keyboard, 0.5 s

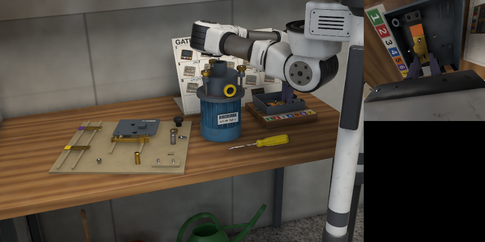R 359 603 1483, -1 100 0, -26 0 97, 23. Base. Camera 663, -2 41 91, 100 5 0

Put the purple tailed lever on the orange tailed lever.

> r6 z15
